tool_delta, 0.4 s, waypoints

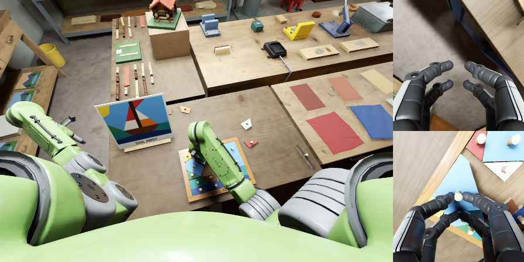R 13 721 243, -1 100 0, 79 1 -61, 8, tips 18 -12 147, 18 13 147, -18 7 146, -18 -5 146. L -587 677 288, 0 100 0, 87 0 -49, 17, tips 18 17 146, 18 -16 146, -18 -16 146, -18 16 146. Base. Head 0 62. Camera 787, 0 88 47, 100 0 0

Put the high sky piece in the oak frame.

R499501524500500500492t500505498i500492497m500495498r500505498 L500500500500500502501t500500500i500500500m500501500r500500500 B500500500 E501499
